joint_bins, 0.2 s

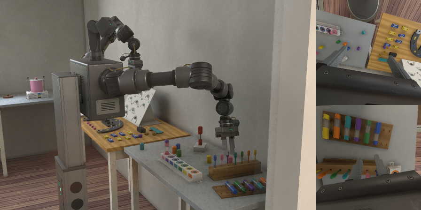R joints 102 46 -128 86 -77 0 30, 516 -505 147, -8 -30 -95, -98 -13 12, 33. L joints 137 28 -94 137 -69 41 -154, 331 159 422, 0 0 -100, 0 100 0, 110. Torso joints 844. Base. Camera -492 -1811 734, 43 88 -21, 90 -44 -2

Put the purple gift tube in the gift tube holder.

126 126 128 125 126 125 135 75 128 129 128 129 128 128 128 255 128 128 128 128
